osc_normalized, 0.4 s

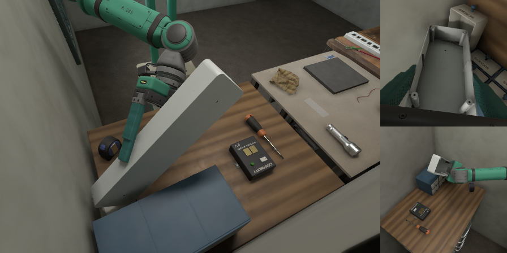R 718 -351 192, 66 -51 -55, -6 69 -72, 102. Camera 955 -360 613, -55 25 -80, 35 94 6

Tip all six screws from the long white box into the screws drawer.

[-0.137, -0.023, -0.018, 0.055, -0.339, -0.039, -0.50]
